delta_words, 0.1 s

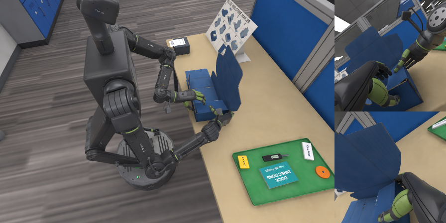R 232 810 593, -8 33 94, 97 23 1, 92, tips 15 -6 124, 21 101 125, 4 101 125, -13 101 121, -28 100 105. L 112 800 607, 58 82 0, -81 57 -12, 58, tips 15 -10 125, 21 -83 125, 4 -83 125, -13 -83 122, -28 -86 110. Base. Camera 1664, -6 81 58, 100 7 0

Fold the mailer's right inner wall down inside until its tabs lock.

R down 3 near 1 tipaway 0 close 3t496502500i500499500m500500500r500498501l500500500 L right 3 down 2 near 1 tipnear 1 tipleft 4 close 2t501498499i500500500m500500500r500500500l500500500
